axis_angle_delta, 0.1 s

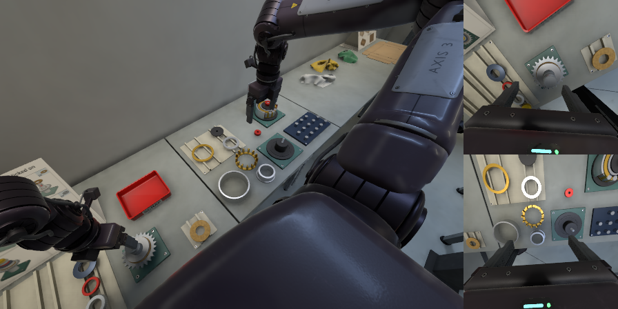R 416 -463 281, 0 0 -100, 0 -100 0, 110. L 384 127 161, 0 0 -100, -60 -80 -1, 86. Base. Camera 111 -52 674, 46 -41 -79, -66 -75 0

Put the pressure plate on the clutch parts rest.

right position: 0.0 0.0 0.0; rotation: -0.58 -0.81 0.10 0.1
left position: -1.0 -1.9 -2.5; rotation: -0.66 0.75 0.02 0.3
base: 0.0 0.0 0.0
